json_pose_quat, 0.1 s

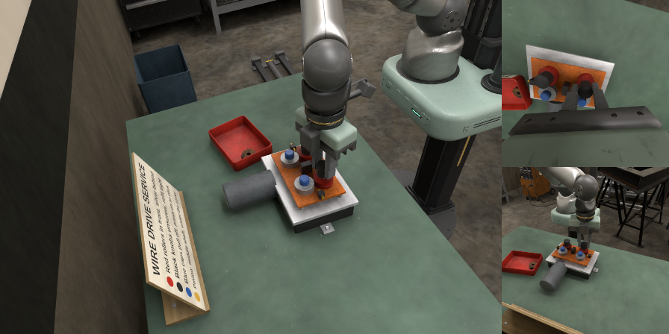R 500 305 112, 0 0 -100, -28 96 0, 26. Camera 727 765 648, -13 -69 -71, -95 30 -12
{"arm": {"position": [0.500, 0.305, 0.112], "rotation": [0.000, -0.144, 0.990, 0.001], "gripper": 0.026}}

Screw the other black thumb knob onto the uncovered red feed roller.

{"arm": {"position": [0.500, 0.305, 0.107], "gripper": 0.000}}
